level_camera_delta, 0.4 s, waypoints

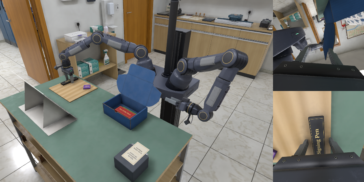R -565 748 1368, 0 100 0, -77 0 64, 66. L 206 630 915, -75 1 66, -60 -43 -68, 64. Base. Camera 770, 0 53 85, 100 0 0

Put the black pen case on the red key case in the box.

R500501500500500500463 L500500500500500500500 B500500500
